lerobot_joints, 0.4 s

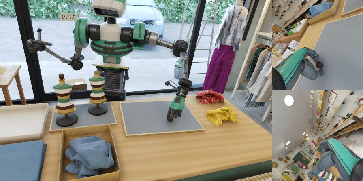R joints -10 11 50 134 100 -51 36, 383 -350 377, 54 83 17, 80 -56 22, 72, tips 15 -12 123, 15 105 124, 6 44 75, -10 40 66, -22 39 59. L joints 62 78 -78 82 108 -36 -36, 509 447 36, 1 0 -100, -90 44 -1, 36, tips 15 -21 124, 24 -72 126, 6 -72 125, -10 -40 66, -21 -39 59. Torso joints 291. Base. Camera 1429 239 697, -88 -2 -48, -6 100 7
{"right_j1.pos": -10.4, "right_j2.pos": 11.5, "right_j3.pos": 50.1, "right_j4.pos": 134.4, "right_j5.pos": 100.5, "right_j6.pos": -50.7, "right_j7.pos": 35.7, "right_grip.pos": 75, "right_thumb_x.pos": 15.1, "right_thumb_y.pos": -12.3, "right_thumb_z.pos": 123.0, "right_index_x.pos": 15.0, "right_index_y.pos": 105.4, "right_index_z.pos": 123.7, "right_middle_x.pos": 6.0, "right_middle_y.pos": 43.8, "right_middle_z.pos": 74.6, "right_ring_x.pos": -9.8, "right_ring_y.pos": 39.9, "right_ring_z.pos": 66.2, "right_little_x.pos": -21.5, "right_little_y.pos": 38.7, "right_little_z.pos": 59.3, "left_j1.pos": 61.9, "left_j2.pos": 77.6, "left_j3.pos": -78.1, "left_j4.pos": 82.0, "left_j5.pos": 107.9, "left_j6.pos": -35.8, "left_j7.pos": -35.8, "left_grip.pos": 37, "left_thumb_x.pos": 15.2, "left_thumb_y.pos": -21.4, "left_thumb_z.pos": 124.3, "left_index_x.pos": 23.6, "left_index_y.pos": -72.5, "left_index_z.pos": 125.5, "left_middle_x.pos": 5.9, "left_middle_y.pos": -72.1, "left_middle_z.pos": 125.0, "left_ring_x.pos": -10.2, "left_ring_y.pos": -40.0, "left_ring_z.pos": 66.0, "left_little_x.pos": -21.1, "left_little_y.pos": -39.5, "left_little_z.pos": 59.4, "t1.pos": 290.9, "forward.pos": 0.0, "left.pos": 0.0, "turn_left.pos": 0.0}

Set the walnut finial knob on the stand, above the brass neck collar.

{"right_j1.pos": -10.4, "right_j2.pos": 11.5, "right_j3.pos": 50.1, "right_j4.pos": 134.4, "right_j5.pos": 100.5, "right_j6.pos": -50.7, "right_j7.pos": 35.7, "right_grip.pos": 75, "right_thumb_x.pos": 14.9, "right_thumb_y.pos": -12.0, "right_thumb_z.pos": 123.1, "right_index_x.pos": 15.4, "right_index_y.pos": 105.7, "right_index_z.pos": 124.2, "right_middle_x.pos": 6.1, "right_middle_y.pos": 43.4, "right_middle_z.pos": 74.6, "right_ring_x.pos": -9.7, "right_ring_y.pos": 40.2, "right_ring_z.pos": 66.3, "right_little_x.pos": -21.3, "right_little_y.pos": 38.7, "right_little_z.pos": 60.0, "left_j1.pos": 61.5, "left_j2.pos": 77.2, "left_j3.pos": -78.2, "left_j4.pos": 81.5, "left_j5.pos": 108.3, "left_j6.pos": -35.3, "left_j7.pos": -36.3, "left_grip.pos": 38, "left_thumb_x.pos": 15.3, "left_thumb_y.pos": -21.0, "left_thumb_z.pos": 124.4, "left_index_x.pos": 23.6, "left_index_y.pos": -72.7, "left_index_z.pos": 125.6, "left_middle_x.pos": 5.8, "left_middle_y.pos": -72.3, "left_middle_z.pos": 125.1, "left_ring_x.pos": -10.3, "left_ring_y.pos": -40.1, "left_ring_z.pos": 66.6, "left_little_x.pos": -20.7, "left_little_y.pos": -39.5, "left_little_z.pos": 59.4, "t1.pos": 290.9, "forward.pos": 0.0, "left.pos": 0.0, "turn_left.pos": 0.0}
